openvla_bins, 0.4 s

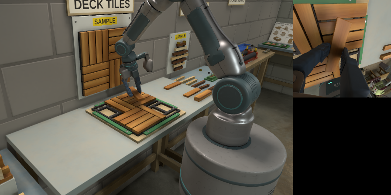R -44 -34 1188, 22 82 53, 87 -41 26, 34. Base. Camera 582, 5 -90 -43

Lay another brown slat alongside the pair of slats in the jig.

65 149 96 132 80 105 80 128 128 128
